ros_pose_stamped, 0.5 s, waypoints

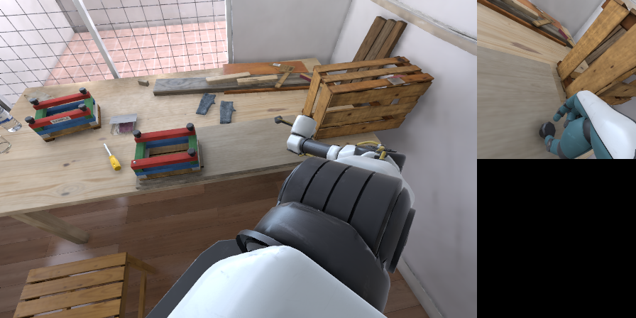R 226 -717 65, 0 0 -100, 19 -98 0, 15, tips 16 26 124, 16 69 125, 6 43 73, -10 40 65, -21 39 59. Base. Head -51 54. Camera 36 -64 793, 37 -45 -81, -77 -64 0
pose: {position: {x: 0.2265, y: -0.7170, z: 0.0647}, orientation: {x: 0.996, y: 0.094, z: -0.001, w: 0.000}}
gripper: {position: 0.0155}
thumb: {thumb_x: 0.0156, thumb_y: 0.0256, thumb_z: 0.1237}
index: {index_x: 0.0158, index_y: 0.0687, index_z: 0.1246}
middle: {middle_x: 0.0064, middle_y: 0.0434, middle_z: 0.0728}
ring: {ring_x: -0.0101, ring_y: 0.0404, ring_z: 0.0649}
little: {little_x: -0.0212, little_y: 0.0389, little_z: 0.0587}
base: {forward: 0.0000, left: 0.0000, turn_left: 0.000}
head: {pan: -0.882, tilt: 0.939}

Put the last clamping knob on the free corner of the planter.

pose: {position: {x: 0.2269, y: -0.7172, z: 0.0445}, orientation: {x: 0.996, y: 0.094, z: -0.001, w: 0.002}}
gripper: {position: 0.0227}
thumb: {thumb_x: 0.0146, thumb_y: 0.0204, thumb_z: 0.1245}
index: {index_x: 0.0148, index_y: 0.0734, index_z: 0.1254}
middle: {middle_x: 0.0064, middle_y: 0.0434, middle_z: 0.0741}
ring: {ring_x: -0.0101, ring_y: 0.0404, ring_z: 0.0660}
little: {little_x: -0.0214, little_y: 0.0389, little_z: 0.0597}
base: {forward: 0.0002, left: -0.0001, turn_left: 0.000}
